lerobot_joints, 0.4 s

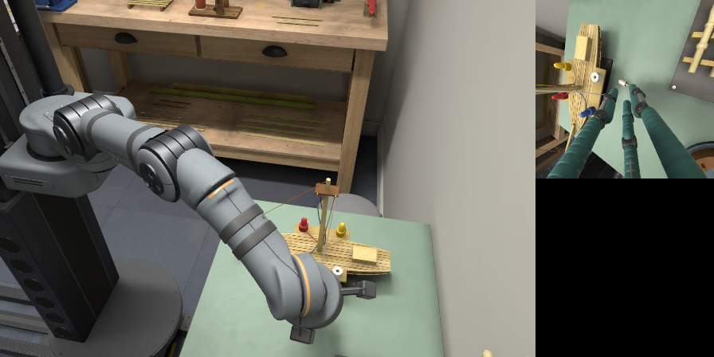R joints 30 3 68 50 7 86 56, 672 -203 67, 18 48 -86, 82 -55 -14, 26. Torso joints 706. Base. Camera 650 -666 801, -14 73 -67, 98 19 0
{"j1.pos": 29.6, "j2.pos": 2.8, "j3.pos": 68.0, "j4.pos": 49.9, "j5.pos": 6.7, "j6.pos": 86.0, "j7.pos": 56.1, "grip.pos": 21, "t1.pos": 705.6, "forward.pos": 0.0, "left.pos": 0.0, "turn_left.pos": 0.0}

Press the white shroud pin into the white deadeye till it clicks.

{"j1.pos": 26.8, "j2.pos": 2.9, "j3.pos": 70.9, "j4.pos": 51.5, "j5.pos": 10.0, "j6.pos": 80.2, "j7.pos": 57.7, "grip.pos": 18, "t1.pos": 705.6, "forward.pos": 0.1, "left.pos": -0.1, "turn_left.pos": 0.0}
